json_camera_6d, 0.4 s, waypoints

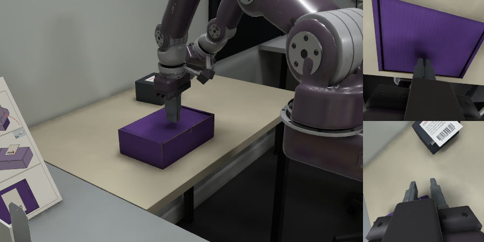R -5 -131 1304, -51 54 67, 80 2 60, 31. L -22 -13 1125, 1 86 51, 59 -42 69, 4. Base. Camera 543, -1 -92 -40
{"right": {"position": [-0.005, -0.131, 1.304], "rotation": [-0.309, -0.843, 0.440, 0.802, 0.019, 0.598], "gripper": 0.031}, "left": {"position": [-0.022, -0.013, 1.125], "rotation": [-0.804, -0.296, 0.516, 0.595, -0.417, 0.688], "gripper": 0.004}, "base": [0.000, 0.000, 0.000]}

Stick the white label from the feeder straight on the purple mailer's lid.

{"right": {"position": [0.005, -0.138, 1.344], "rotation": [0.191, -0.827, 0.529, 0.718, 0.485, 0.500], "gripper": 0.031}, "left": {"position": [-0.080, -0.024, 1.102], "rotation": [-0.817, -0.417, 0.398, 0.568, -0.700, 0.433], "gripper": 0.000}, "base": [0.000, 0.000, 0.000]}
